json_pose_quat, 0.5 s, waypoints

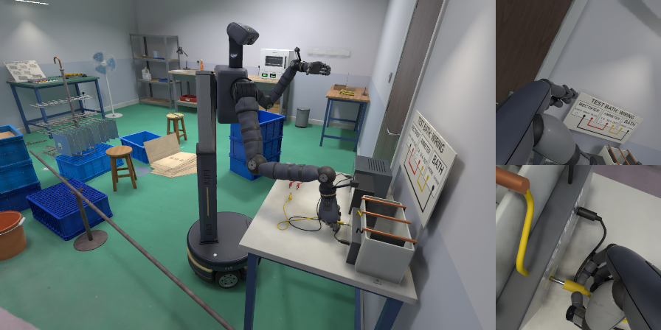R 407 -648 35, 55 22 -81, -44 -75 -50, 3, tips 18 34 106, 18 58 108, 6 45 65, -10 42 58, -21 41 53. L 524 43 553, -16 -95 -26, -93 24 -27, 96, tips 15 12 123, 21 -106 124, 4 -106 125, -13 -107 122, -28 -104 102. Base. Camera -119 -1410 699, 16 88 -44, 99 -16 4
{"right": {"position": [0.407, -0.648, 0.035], "rotation": [0.198, -0.903, 0.297, -0.238], "gripper": 0.003, "thumb": [0.018, 0.034, 0.106], "index": [0.018, 0.058, 0.108], "middle": [0.006, 0.045, 0.065], "ring": [-0.010, 0.042, 0.058], "little": [-0.021, 0.041, 0.053]}, "left": {"position": [0.524, 0.043, 0.553], "rotation": [0.403, 0.420, -0.675, 0.453], "gripper": 0.096, "thumb": [0.015, 0.012, 0.123], "index": [0.021, -0.106, 0.124], "middle": [0.004, -0.106, 0.125], "ring": [-0.013, -0.107, 0.122], "little": [-0.028, -0.104, 0.102]}, "base": [0.000, 0.000, 0.000]}

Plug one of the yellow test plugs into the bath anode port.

{"right": {"position": [0.416, -0.653, 0.035], "gripper": 0.000, "thumb": [0.019, 0.046, 0.101], "index": [0.021, 0.046, 0.101], "middle": [0.006, 0.045, 0.064], "ring": [-0.011, 0.043, 0.057], "little": [-0.021, 0.042, 0.052]}, "left": {"position": [0.524, 0.042, 0.553]}}
